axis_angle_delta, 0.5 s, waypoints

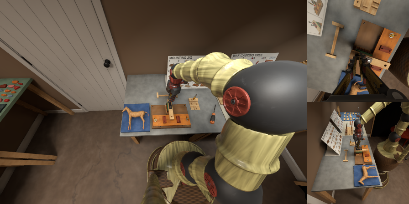R 465 60 149, 0 0 -100, -91 -40 0, 7. Base. Head 0 58. Camera 44 192 805, 52 0 -85, 0 -100 0

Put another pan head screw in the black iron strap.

position: 0.0 0.0 -1.0; gripper: 0.7
base: 0.0 0.0 0.0
